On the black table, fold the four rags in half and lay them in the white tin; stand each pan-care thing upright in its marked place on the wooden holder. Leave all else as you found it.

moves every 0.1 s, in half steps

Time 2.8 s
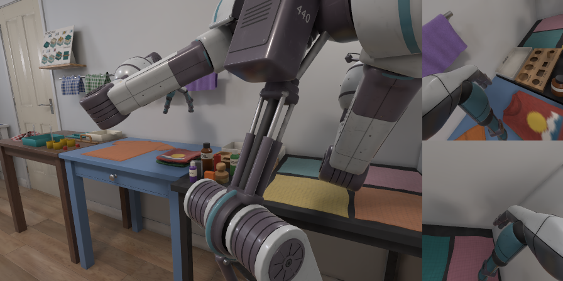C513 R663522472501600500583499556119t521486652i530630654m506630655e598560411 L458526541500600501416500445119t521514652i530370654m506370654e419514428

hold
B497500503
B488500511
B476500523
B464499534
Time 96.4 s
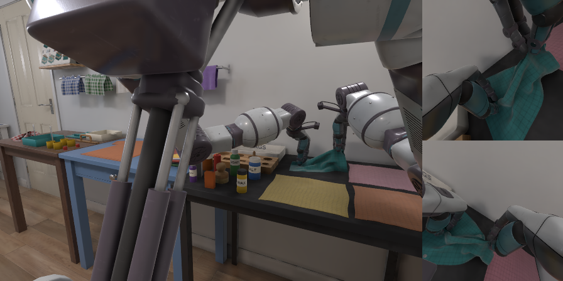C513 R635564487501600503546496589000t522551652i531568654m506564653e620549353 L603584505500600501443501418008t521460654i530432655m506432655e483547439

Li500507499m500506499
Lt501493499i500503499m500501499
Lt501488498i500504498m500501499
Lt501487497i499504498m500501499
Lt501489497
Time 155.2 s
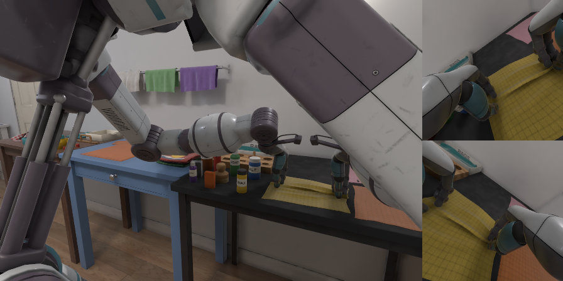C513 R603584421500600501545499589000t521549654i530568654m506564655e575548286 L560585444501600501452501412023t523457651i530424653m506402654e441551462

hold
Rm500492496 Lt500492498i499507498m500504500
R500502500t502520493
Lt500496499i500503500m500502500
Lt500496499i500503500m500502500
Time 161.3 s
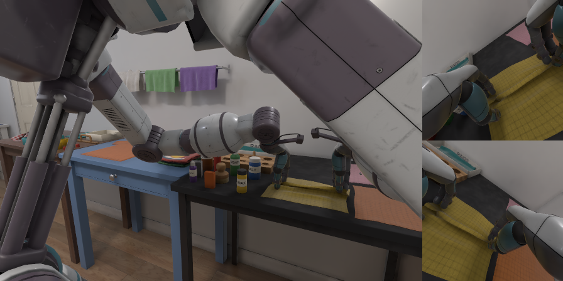C513 R603580421500600501545500589000t522551654i530569654m505562654e577546286 L561584443501600502452502412043t522474653i530411655m506410654e442552461

L500506500
L500504500
L500506500
hold
L500504500
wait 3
Lt500497500i500504500m500503500
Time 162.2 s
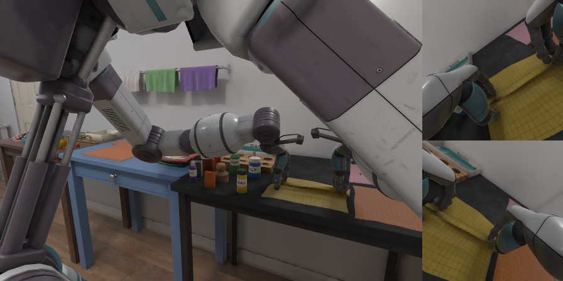C513 R603580421500600501545500589000t522551654i530569654m505562654e577546286 L561585443501600501452502412042t521473653i530411655m506411654e442552460

Lt500495500i500506500m500505500
Lm500505500
Lt500495500i500506500m500505500
L500502503t500494500i500506500m500505500
Lt500499500i500506500m500505500
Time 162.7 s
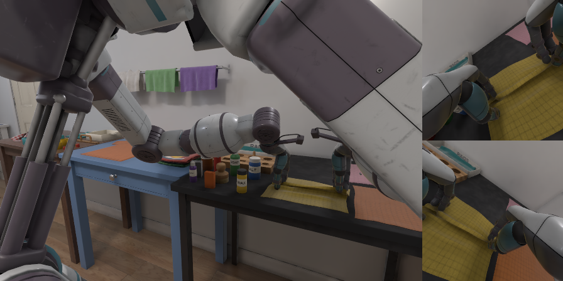C513 R603579421500600501545499589000t522551654i530569654m505562654e577546286 L561584443501600501452501412030t521470654i530421655m506419655e442552460

Li500506500m500505500
Li500506500m500505500
L500504500i500506500m500505500
Li500506500m500505500
Li500506500m500505500
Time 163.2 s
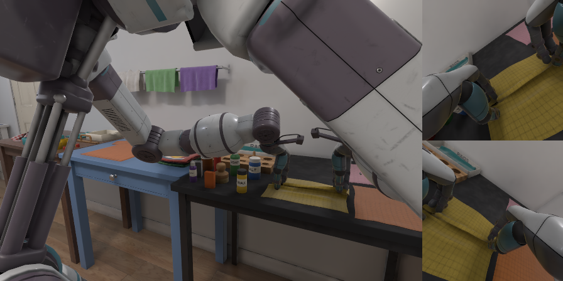C513 R603579421500600501545499589000t522551654i530569654m505562654e577546286 L561585443501600501452502412024t521471653i530429655m506425655e442552460

L500502500i500507500m500505500
Li500507499m500505500
Li500509499m500506500
L500504500m500506500
Lm500506500
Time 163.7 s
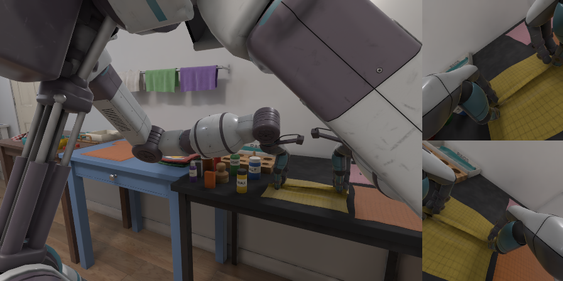C513 R603579421500600501545499589000t522551654i530569654m505562654e577546286 L561584444501600502452502412015t521471654i530439654m506433655e442552460

Lm500503499
L499504499t501491499
Lt501487498i499503499m500503498
L499502499t501486498i499504499
Li499504499m500503499
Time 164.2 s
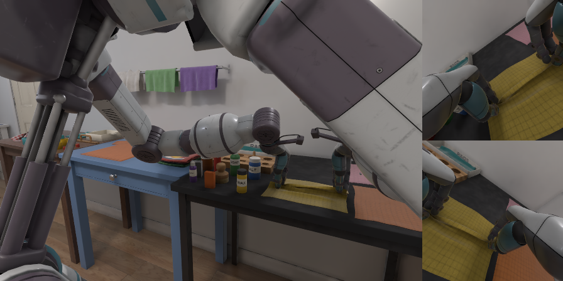C513 R603579421500600501545499589000t522551654i530569654m505562654e577546286 L561585443501600502452502412002t522461652i530441654m506437654e442552460

Lt500493499i500504499m500503499
L501502501t500494499m500503500
Lm500503500
Lt501493499
hold
Lt501493498m500502499
L500504500t501492498m500503499
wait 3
Lt501488497i499507497m501503498
Lt502484495i499510496m501505498
Lt502483495
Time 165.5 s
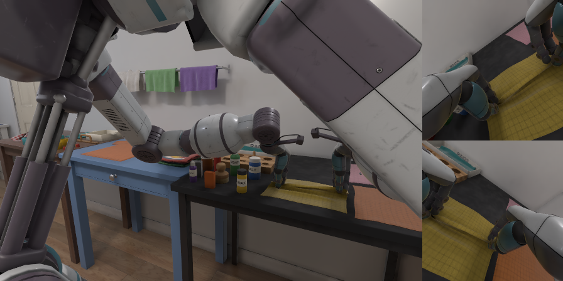C513 R603579421500600501545499589000t522551654i530569654m505562654e577546286 L561585443501600502452502412000t521459653i530441654m506441653e442552460

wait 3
Lt502483495
hold
hold
R500498500 L499500501
R500496500 L500496503
R500494500 L500490503
R501492501 L501482501m500503498
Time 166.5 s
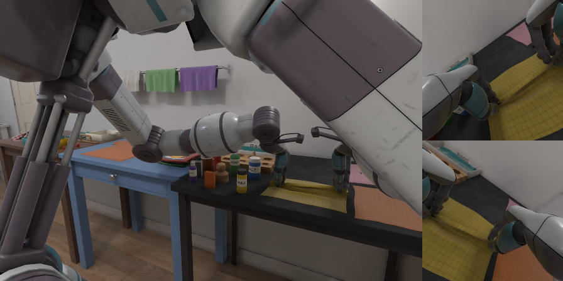C513 R603579421500600501545499589000t522551654i530569654m505562654e577546286 L561583444501600502452502412000t521459653i530442654m506442654e442552460

R500488500 L500476500
R500486500 L500474500499500501500
R500486500 L499474501
R500486500 L500474503
R500486500 L501478501
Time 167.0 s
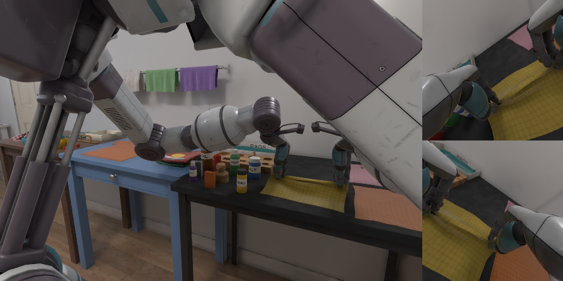C513 R603575421500600501545500589000t522551654i530569654m505562654e579545286 L561576444501600501452501412000t521459653i530442654m506442653e444551461

R500488500 L501482501e508488508
R500492500 L499486501
R500494500 L500488503
hold
hold
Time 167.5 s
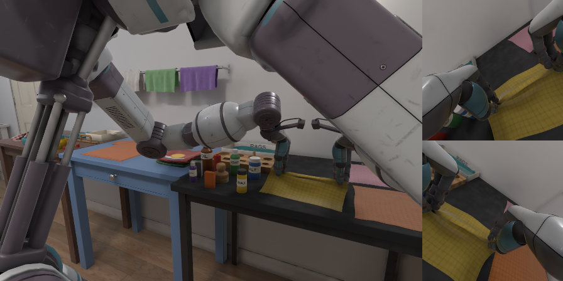C513 R603573421500600501545499589000t522551654i530569654m505562654e579544287 L561573444500600501452501412000t521459653i530442654m506442653e445549463

hold
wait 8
R501492501 L500490500
R503480503 L503480503
R504468507 L506468506499502501500
R506460511 L507462510
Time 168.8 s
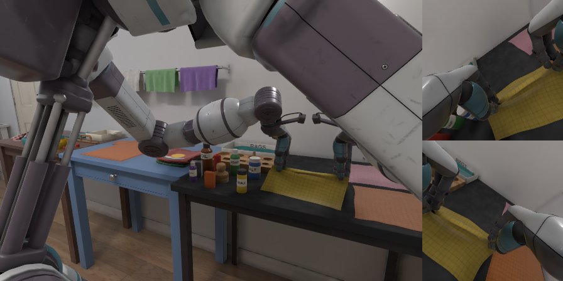C513 R603568422500600501545499589000t521551654i530569654m505562654e581544288 L562569445500600501451500413000t521459653i530442654m506442653e447548463

R510450518499500499500 L510450518
R514444528 L514444525e524472521
R518448538 L520446534
R523456545 L523454545
R525462551 L525462551
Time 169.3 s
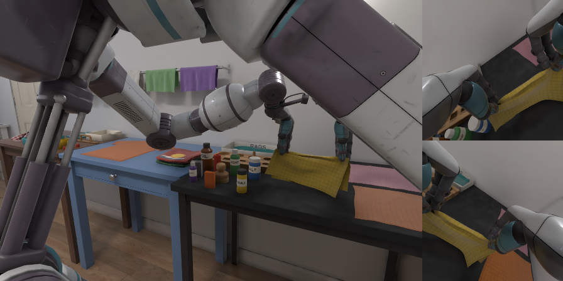C513 R608555431501600500545500589000t522551654i530569654m505562654e588542300 L567556454500600500451500413000t521459653i530442654m506442653e452541468

R525468554 L527468555
R525474557 L527476558e511470520
R528478559 L528478559500500500500
R527482561 L527482561
R525488562 L525488559
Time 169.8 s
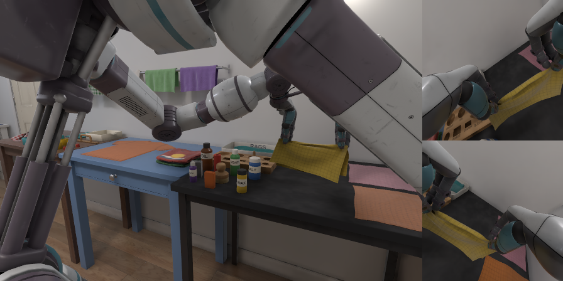C513 R615550447500600500545500589000t522551654i530569654m505562654e593541318 L574550469499600500451499413000t521459653i530442654m506442653e456534472

R525490562 L523490562
R518492564 L520492565e501476518
R514492565 L516492566500502497500
R511492568 L513492566
R508494568 L508494568500502500500
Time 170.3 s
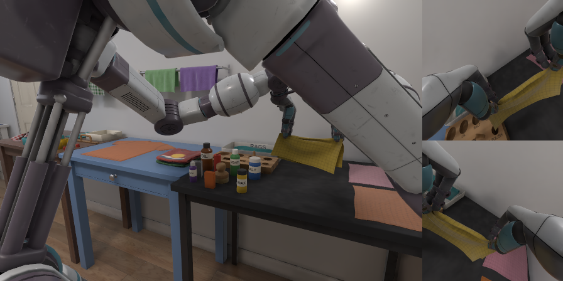C513 R619548463500600500545500589000t521551654i530569654m505562654e594539336 L578548485499600500451499413000t521459653i530442654m506442653e457529476

R503494565 L503494568
R490496564 L492496565
R477498562 L477500562e467490521
R465498555 L465498555e456492524
R453498550 L452498551
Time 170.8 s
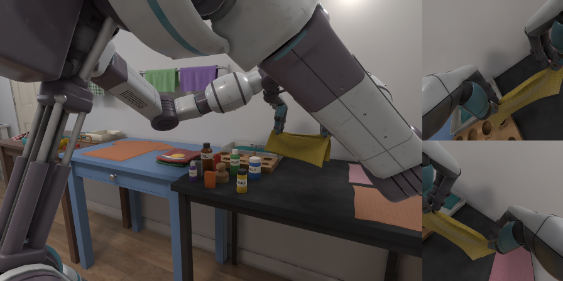C513 R615547480500600500545500589000t521551654i530569654m505562654e591539353 L574547503499600500450499413000t521459653i530442654m506442653e451525481

R448498544 L448498544500502497500
R445500541 L446500542
R446500540 L445502541500500500500
R445500538 L445502538e445498516
R443500537 L443500537e443494514
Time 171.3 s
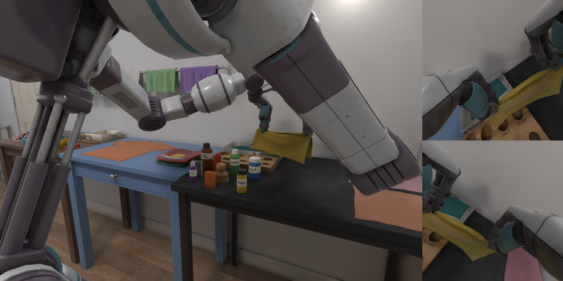C513 R600547491500600500545500589000t521551654i530569654m505562654e586540363 L559547514499600500450500414000t521459653i530442654m506442653e437526485

R441500537 L442498538e442496513
R442500535 L441500537e443498511
R441502534 L439504535e443500508
R442500535 L441502534e442498507
R441502534 L441502534e443496506
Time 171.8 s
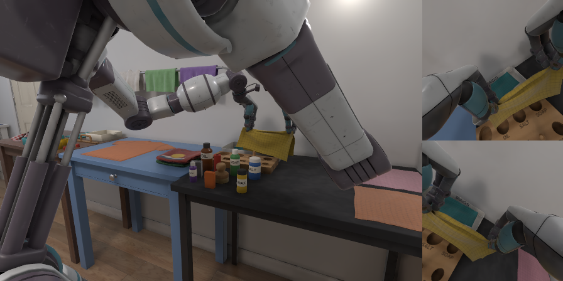C513 R585547501500600500545500589000t521551654i530569654m505562654e580542373 L543547523499600500450500414000t521459653i530442654m506442653e422525488

R441508531 L442508533e442498504
R441510531 L442510533
R442514533 L439514533
R443514531 L442514533
R448512527 L451512527
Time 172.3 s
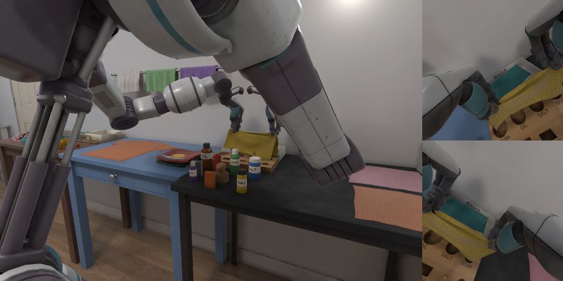C513 R571550508500600500545500589000t521551654i530569654m505562654e572544382 L529550531499600500450500414000t521459653i530442654m506442653e406525488

R458512523 L459512521
R470510516 L467510516
R479506510 L477506511
R489502506 L489504506
L497502503
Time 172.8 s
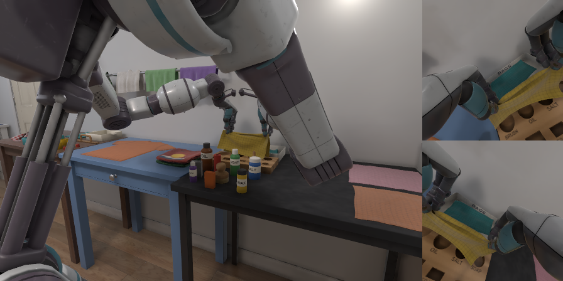C513 R563552512500600500545500589000t521551654i530569654m505562654e568545386 L522552535499600500450500414000t521459653i530442654m506442653e399525488

hold
hold
hold
hold
hold
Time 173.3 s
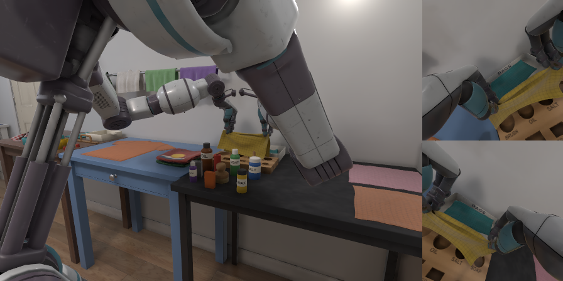C513 R563552512500600500545500589000t521551654i530569654m505562654e568545386 L522552535499600500450500414000t521459653i530442654m506442653e399525488

hold
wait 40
R501504504 L503502503
R503506508 L504506507
R507510513 L506510511501500499500
R508512517 L507514516
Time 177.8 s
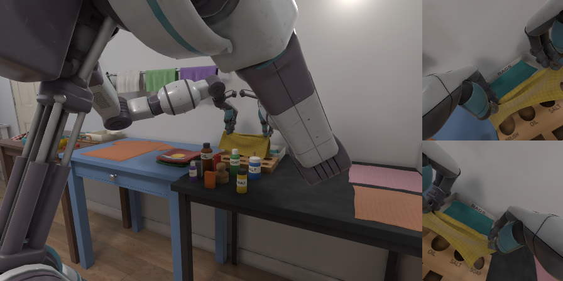C513 R564553514500600500545500589000t521551654i530569654m505562654e567544386 L523553537500600500450500414000t521459653i530442654m506442653e400525487

R510516521503500500500 L510518518501500499500e507500501
R511518525504500499500 L511520523e508500500
R514520525504500499500 L513522524503500497500e510502499
R513520527504500499500 L513522524
R511522525506500497500 L511524523503498497500
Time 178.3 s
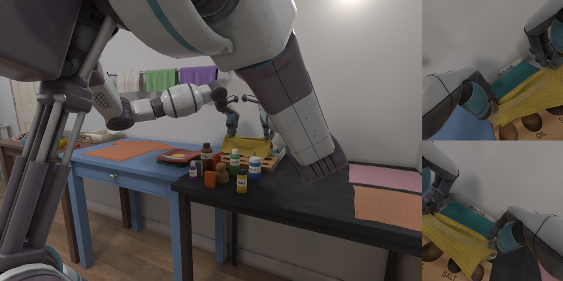C513 R567559521501600502545497589000t521551654i530569654m505562654e566544388 L526559543501600501450502414000t521459653i530442654m506442653e403525487

R511522525506500497500 L513522524
R513522524506500497500 L513522524504500499500
R513522524506500497500 L513520524506500497500
R513522524507500496500 L511522523
R513522524507500496500 L511522523503500497500
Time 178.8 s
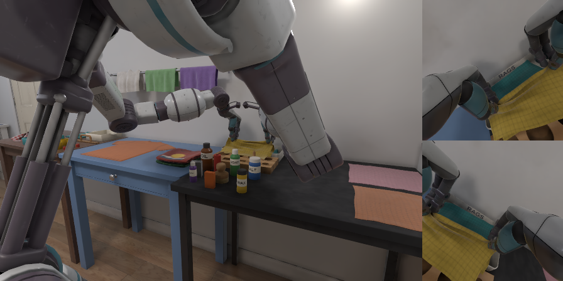C513 R571564527504600507545492589000t521551654i530569654m505562654e564544390 L529565549503600504450505413000t521459653i530442654m506442653e406527486

R511524523507500496500 L513522524506500497500
R511524523508500497500 L513522524506500497500
R511524523510500496500 L511522523506500497500
R513522524510500496500e499502501 L511520525506500497500
R511522525508500497500e499500504 L513522524506500497500
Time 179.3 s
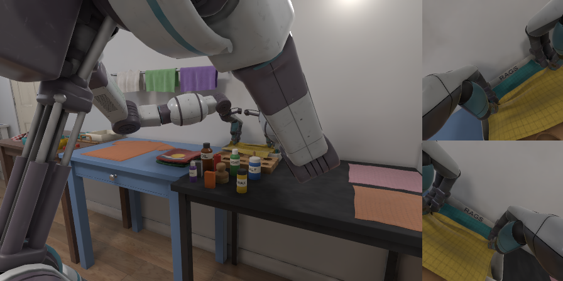C513 R574570534507599514545484588000t521551654i530569654m505562654e563545391 L532571556505600508450510414000t521459653i530442654m506442653e410529486

R514520525508500497500 L513520524504500496500
R513520524507500496500 L513518524506500497500
R513520524508500494500 L513518527507500496500
R513518527510500496500 L514518525507500496500e513500499
R514520525508500497500 L513518524507500496500
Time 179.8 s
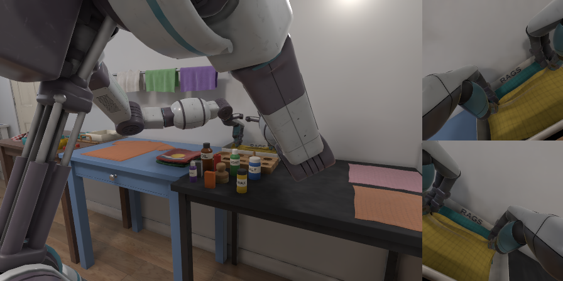C513 R578576541510597521544477587000t521551654i530569654m505562654e561544393 L536576563508599513451515414000t521458653i530442654m506442653e414530485

R511514523507500496500 L511514523506500497500
R507514518506500497500 L508514517506500497500
R506510514 L506508514
R507506510504500499500 L504506510503500497500
hold
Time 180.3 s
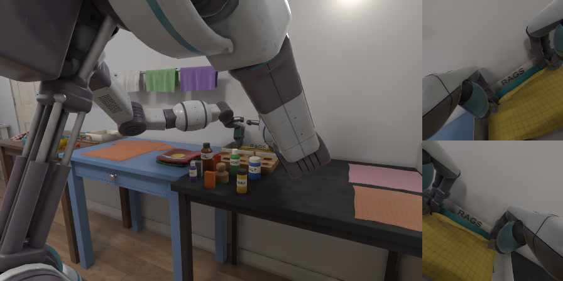C513 R579578545512596524544473586000t521551654i530569654m505562654e559543395 L538578567510598516451519415000t521458653i530442654m506442653e416531485

L501502501
R500500500
hold
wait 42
R501500504503500497500 L501500501503500500500
R503498506506500494500 L503500503504500499500
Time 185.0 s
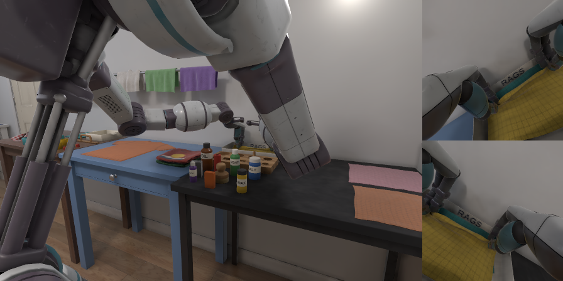C513 R580578546513596525543472585000t522551654i530569654m505562654e559544395 L538578567510598517451520415000t521458653i530442654m506442653e416531484

R503500508508500494500 L503500503504500499500
R503498508507500496500 L501500504504500499500
R501500504506500497500
Rt502518493m501494497
Rt501511495i500493497m501499498 Lt501488496i499503498m500498499
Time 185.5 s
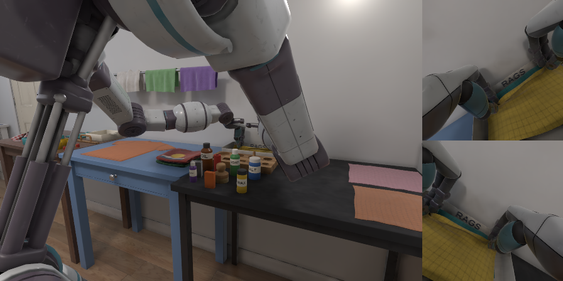C513 R580578547516594530542466584000t522551654i530569654m505562654e558545394 L539578568511597520451522416000t521458653i530442654m506442653e416531484

Rt500498498i500501499m501507499 Lt501496499i500491501m500489500
Rt500490499i500507500m500513500 Lt500501500i500483501m500487500
Rt500488500i500508501m500513501 Lt501503501i500483500m500485501
Rt500490501
Rt500496501i500502501m500503501 Lt500502501i500496500
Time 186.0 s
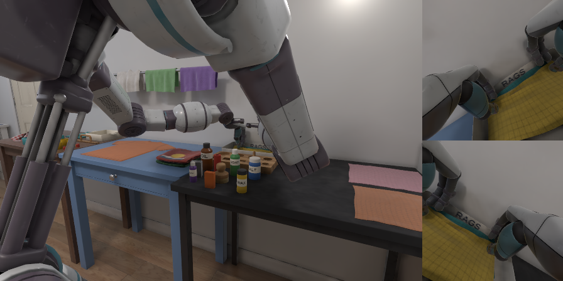C513 R580578547516594530542466584016t522540653i530576654m506576654e558545394 L539578568511597520451522416014t522459653i530424654m505425654e416531484

hold
Rm500499500
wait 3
R501494501 L500494503501500499500
R503486503501502499500 L501486504
R504476504504502499500 L501478504503500497500
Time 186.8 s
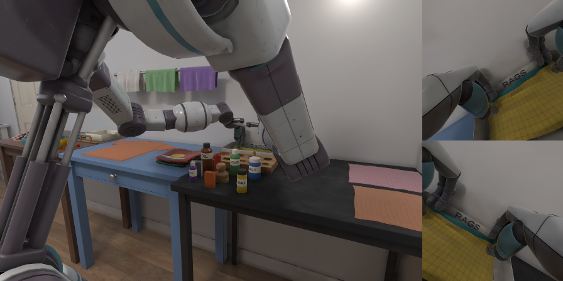C513 R581577548516594531543465583017t522539653i530577655m506576655e558545394 L539577568511597520451523416016t521460653i530424654m505423654e416531484

R503470506504500499500 L501472504504500496500
R501462504504500499500 L501464504508500494500
R500454503 L503456506508500494500
R501452499500500500500e517486503 L500454503507500496500e489488508
R501450496e520484503 L497454500
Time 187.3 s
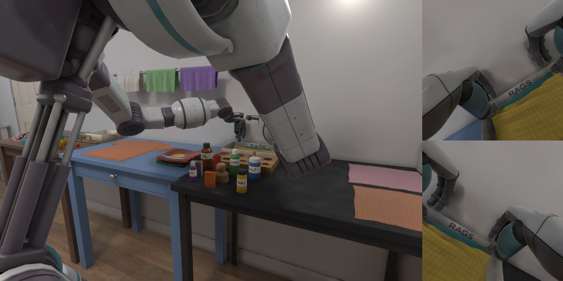C513 R581566549517593533543463582017t522539653i530577655m506576655e560543395 L540567570516595526452530417016t521460653i530424654m505423654e414530485

R500456489496500501500 L494456492500500500500
R497458483493500504500t500499500i500501500m500502500 L493458484t500502500i500499501m500499501
R497458475490500504500 L490458479496500501500
R497464469489500506500 L486462475494500503500i500499500m500499500
R499470465487500507500t500496500i500504500m500503500 L486466472493500504500t500504500i500497500m500497500
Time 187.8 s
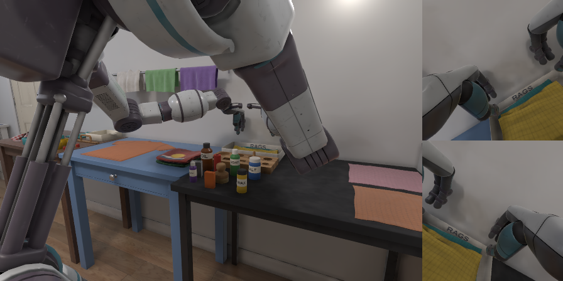C513 R581555543514595528544469584019t522539653i530577655m506578655e564540394 L537556565515596525452529417019t521462653i530423655m505422655e410527487

R499472462487500507500t500499500i500501500m500501500 L486472469492500506500t500501500i500499500m500499500
R497476460487500507500t500496500i500504500m500504500 L484476465490500507500t500503500i500497500m500497500
R497480460484500507500t500499500i500501500m500501500 L483478466487500507500t500501500i500499500m500499500
R497484463486500506500t500496500i500504500m500504500 L484482470487500507500t500504500i500496500m500496500e490482510
R499486470489500506500t500499500i500501500m500501500 L487486476490500507500t500501500i500499500m500499500
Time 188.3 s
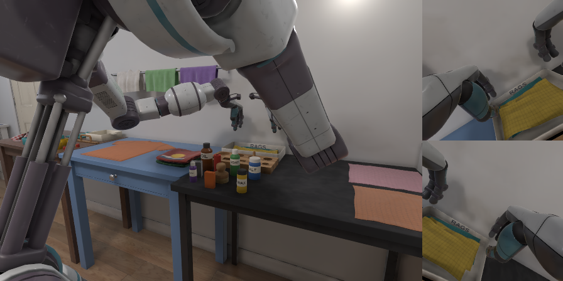C513 R580549532509598517545481587026t521535653i530581655m506581655e568539392 L533549556510598516451519415026t521465653i530419655m505419655e407524489

R497492477492500506500t500496500i500504500m500504500e514492494 L490492482492500506500t500503500i500496500m500496500
R499494484493500504500t500494500i500506500m500506500 L494494486t500506500i500494500m500494500
R500498492 L496496493496500501500
hold
hold
